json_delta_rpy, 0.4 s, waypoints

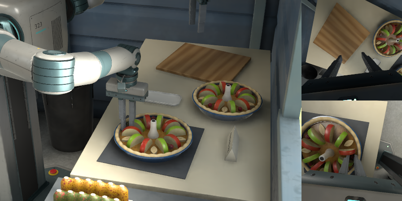R 489 -93 53, 0 0 -100, -99 -14 0, 18. L 514 460 221, 0 0 -100, 69 -72 0, 80. Base. Camera 1140 -1304 958, -37 78 -51, 90 43 1

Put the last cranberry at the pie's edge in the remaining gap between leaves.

{"right": {"position": {"x": 0.5, "y": -0.2, "z": 16.3}}, "left": {"position": {"x": -0.2, "y": 0.0, "z": 0.1}, "rotation": {"roll": 0.1, "pitch": 0.0, "yaw": 0.0}}}
